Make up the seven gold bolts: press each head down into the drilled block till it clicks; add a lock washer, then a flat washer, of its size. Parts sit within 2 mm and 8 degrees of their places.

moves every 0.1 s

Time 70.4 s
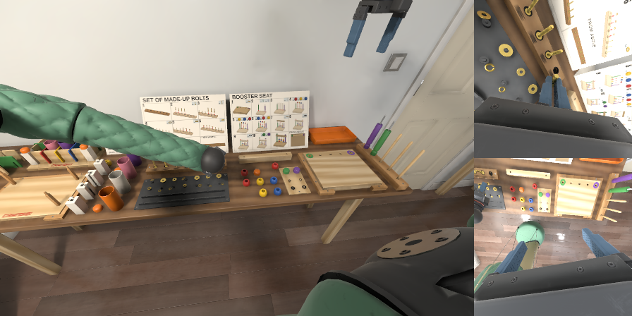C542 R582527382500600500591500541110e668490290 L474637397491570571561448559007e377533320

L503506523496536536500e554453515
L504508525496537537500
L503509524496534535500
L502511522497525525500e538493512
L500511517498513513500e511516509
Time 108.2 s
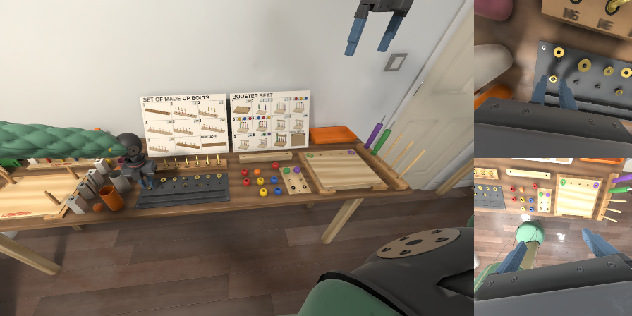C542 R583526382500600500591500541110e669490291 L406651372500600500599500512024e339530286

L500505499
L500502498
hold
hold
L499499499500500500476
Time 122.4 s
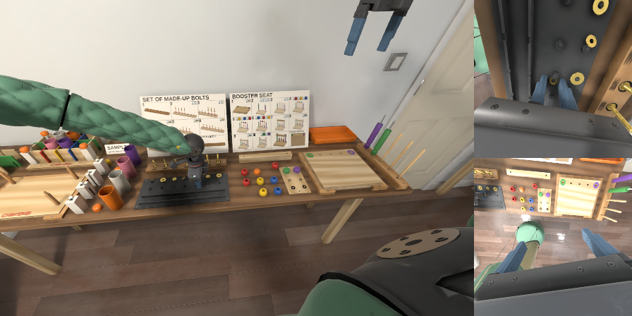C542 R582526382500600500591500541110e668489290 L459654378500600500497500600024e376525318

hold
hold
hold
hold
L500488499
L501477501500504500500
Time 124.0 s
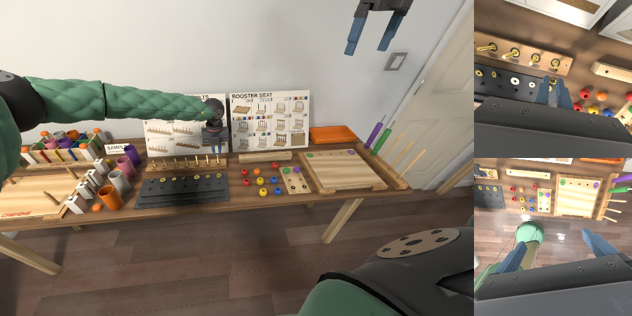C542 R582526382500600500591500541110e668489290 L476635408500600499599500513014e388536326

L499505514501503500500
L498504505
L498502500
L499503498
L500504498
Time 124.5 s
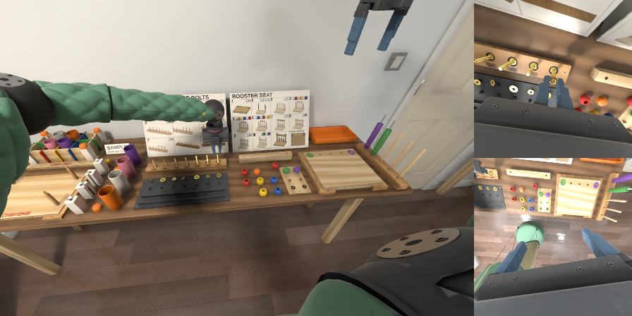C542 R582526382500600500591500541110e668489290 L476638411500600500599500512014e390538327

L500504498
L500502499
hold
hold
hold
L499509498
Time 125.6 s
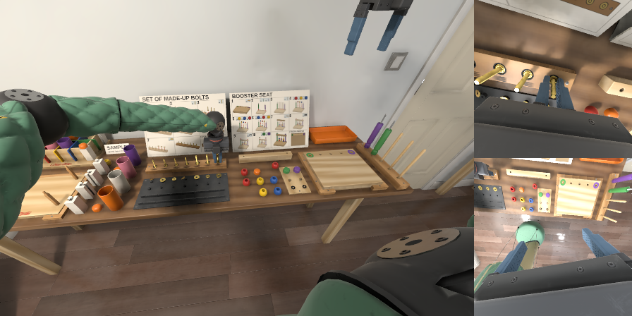C542 R582526382500600500591500541110e668489290 L476650411500600500599500512014e392546328

hold
L499498499500500500500
hold
L500499499
hold
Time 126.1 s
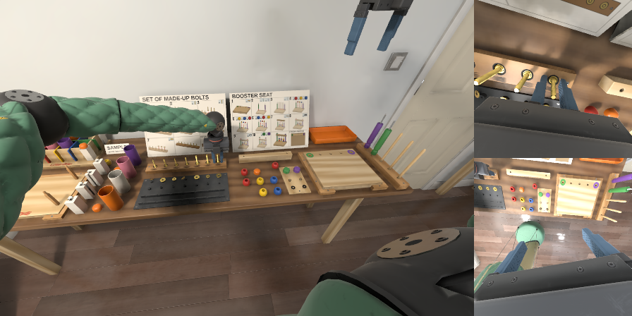C542 R582526382500600500591500541110e668489290 L476650411500600500599500512024e392546329

hold
hold
L500493488500500500503
L498489478
L482488474
L463491475e468491484
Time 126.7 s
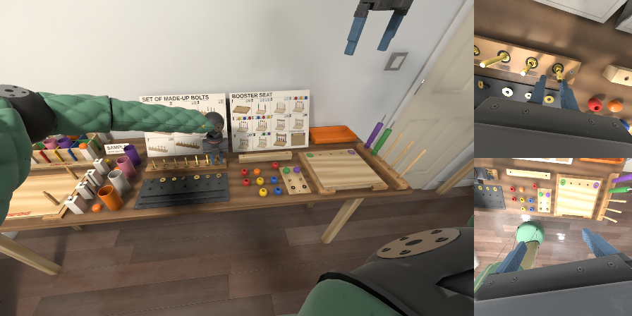C542 R582526382500600500591500541110e667489290 L474647404500600500599500512027e386543326

L448494479e462493480
L443496484e463496479
L441498486
L441496486
L441496485
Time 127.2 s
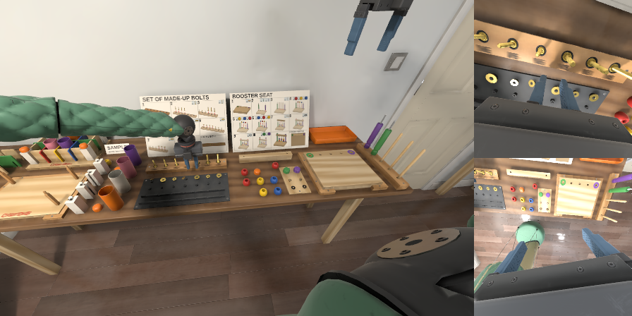C542 R582526382500600500591500541110e668489290 L446646396500600500599500512027e364538312

L442496485e467498474
L442497486
L441497486
L445499486
L449500487e477503477
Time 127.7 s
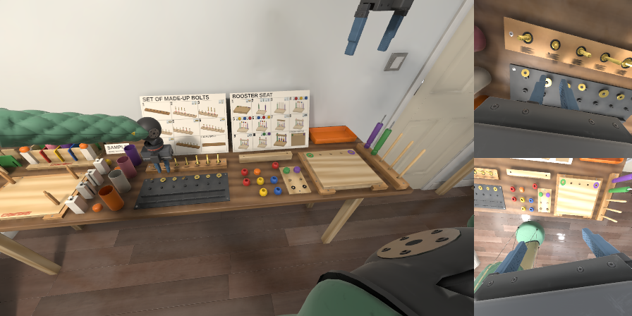C542 R582526382500600500591500541110e668490290 L416645388500600500599500512027e346537296

L461502490e485502484
L472502493
L485501496
hold
hold
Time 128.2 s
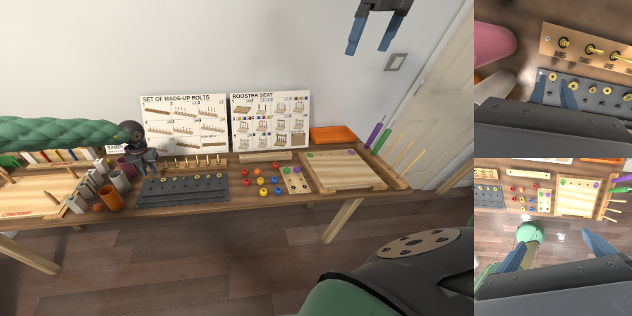C542 R583526382500600500591500541110e669490290 L404646386500600500599500512027e340537289

hold
L500508498
L499516499
L499519499
L500514499
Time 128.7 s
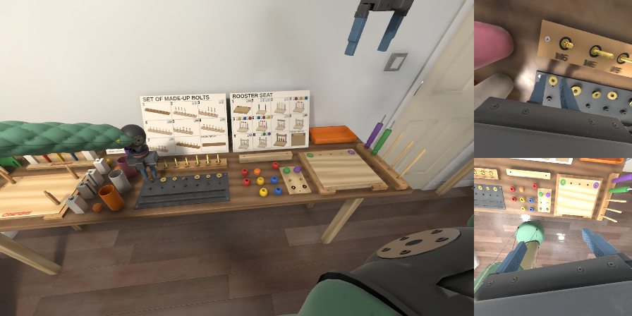C542 R583526382500600500591500541110e669490290 L403651386500600500599500512027e341540290

L501508498
L500502499
hold
L499499499
hold
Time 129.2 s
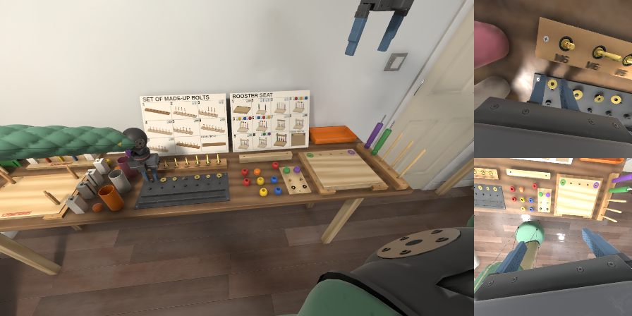C542 R583526382500600500591500541110e669490290 L404654386500600500599500512027e341542291

hold
L500499499500500500488
hold
hold
hold
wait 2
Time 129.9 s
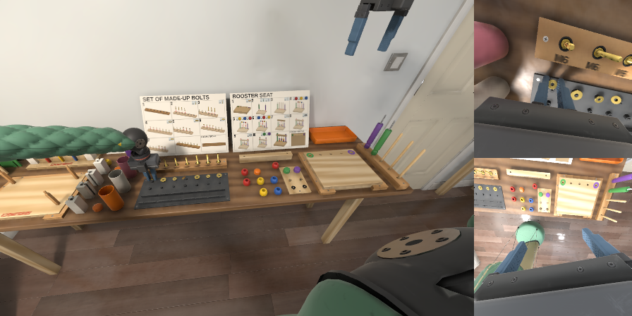C542 R583526382500600500591500541110e669490290 L404654386500600500599500512017e341542291

hold
L499498498501500500497
hold
hold
L500499499
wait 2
L500499499
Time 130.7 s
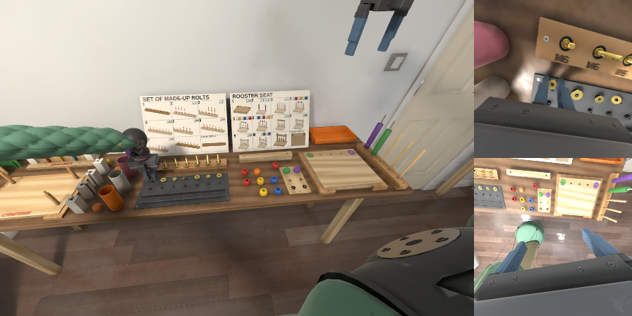C542 R583526382500600500591500541110e669490290 L404654386500600500599500512017e341542291

hold
hold
L499492504
L497486510
L497492513
L497502513
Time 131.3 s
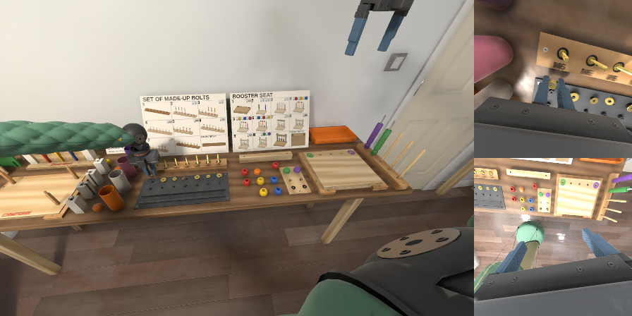C542 R583526382500600500591500541110e669490290 L403652390500600500599500512017e342541292

L498509508
L498509502e507509509
L499507498e505506506
L500502498500500500510e505505506
hold
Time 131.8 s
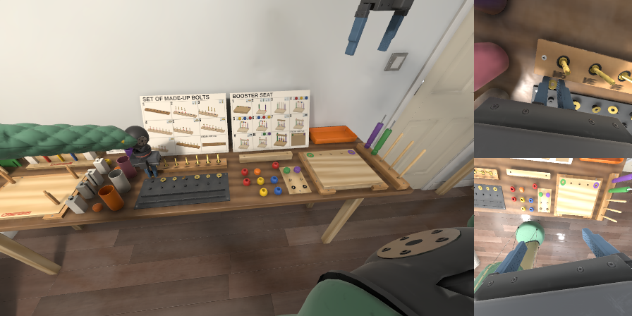C542 R583526382500600500591500541110e669490290 L402655391500600500599500512017e344543294

hold
hold
hold
hold
hold
L500500497
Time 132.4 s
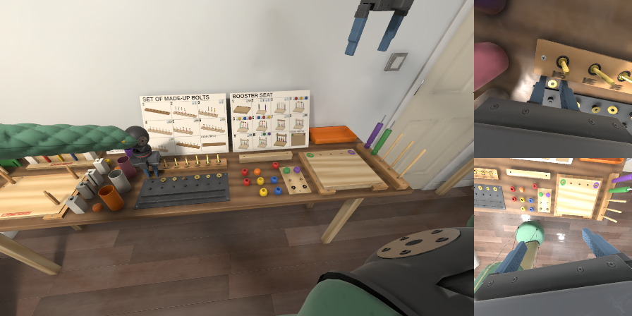C542 R583526382500600500591500541110e669490290 L402655391500600500599500512027e344543294

L500500495
L500500495
L500500496
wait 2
L500500498500500500493
hold
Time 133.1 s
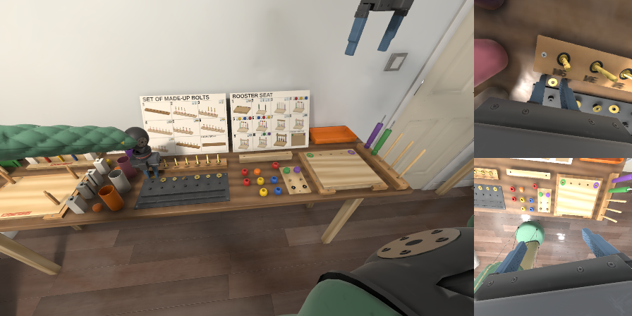C542 R583526382500600500591500541110e669490290 L403656390500600500599500512027e343543293

hold
hold
L500500498500500500496
hold
hold
hold
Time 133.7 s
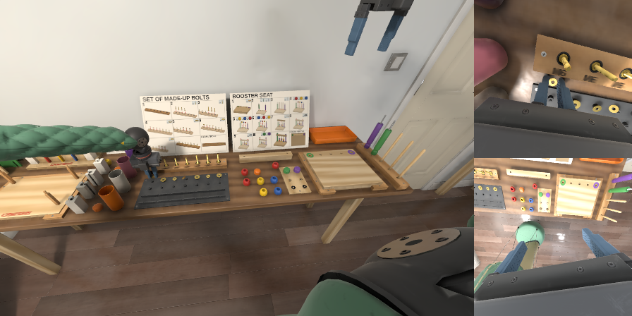C542 R583526382500600500591500541110e669490290 L403656390500600500599500512018e343543293

L499490498
L499479499
L500465503
L501459508500500500491e506483504
L499460519500500500491
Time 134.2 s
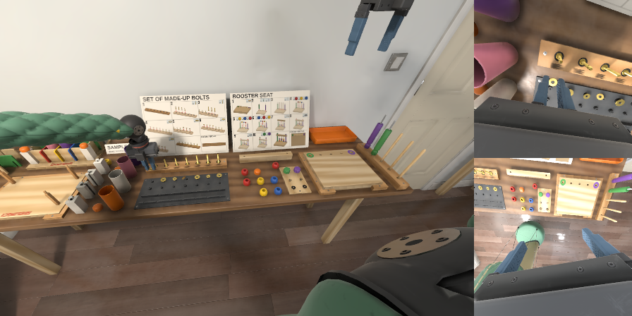C542 R583526382500600500591500541110e669490290 L403642393500600500599500512018e343537292

L499470527500500500491
L499487526
L498501520
L497507509
L499504502
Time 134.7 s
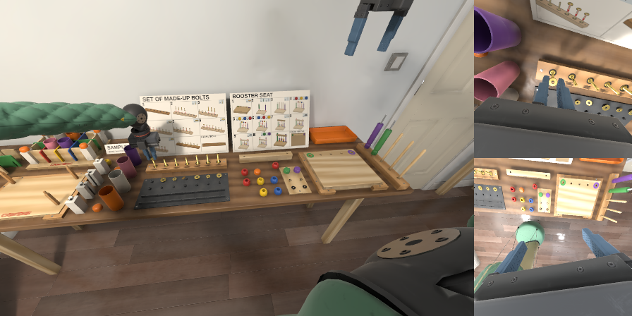C542 R583526382500600500591500541110e669490290 L402639403500600500599500512017e348537297

L500502498
L500503498
L500504499
L499505499
hold
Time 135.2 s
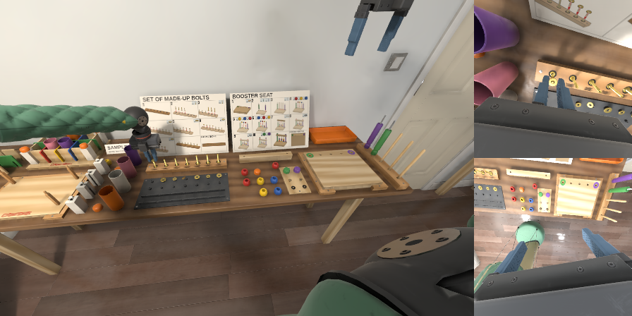C542 R583526382500600500591500541110e669490290 L402641403500600500599500512017e348539298

hold
hold
hold
hold
L500507499
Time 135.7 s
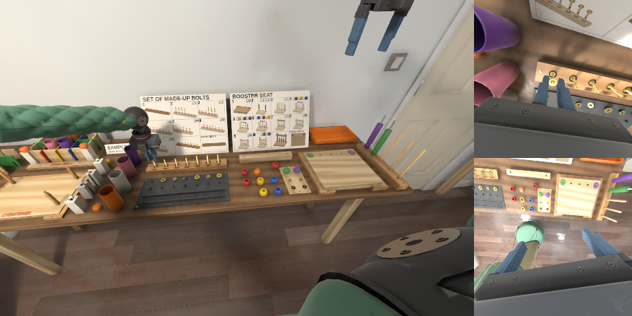C542 R583526382500600500591500541110e669490290 L402641403500600500599500512017e348539298

L500516499
L500520499
L499516499e506512507
L500511498e506510507
L500504498500500500510e505506505
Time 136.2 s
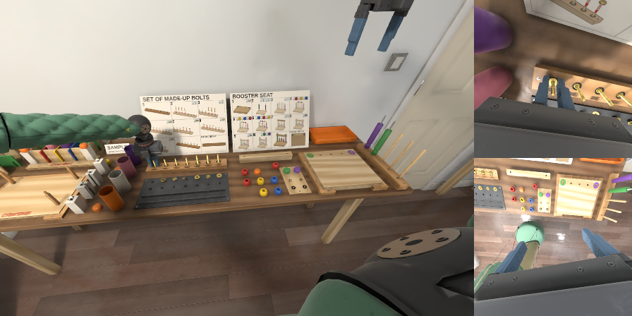C542 R583526382500600500591500541110e669490290 L402650403500600500599500512017e349543299

hold
hold
hold
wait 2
L501494488
L505490477
